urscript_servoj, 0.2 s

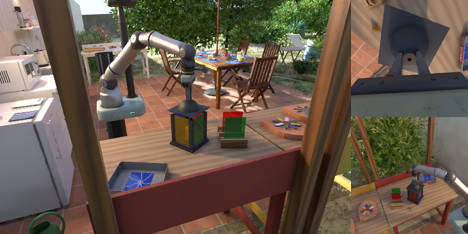R joints -51 42 -26 64 17 77 -27, 547 376 272, 1 0 -100, 81 -59 0, 28. Torso joints 546. Camera 1560 -10 649, -87 27 -41, 31 95 -4
servoj([-0.8832, 0.7288, -0.4565, 1.1213, 0.3035, 1.3489, -0.4761])
rq_move(191)
set_torso([0.546])

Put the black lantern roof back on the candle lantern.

servoj([-0.8849, 0.7301, -0.4536, 1.1393, 0.3034, 1.3299, -0.4780])
rq_move(215)
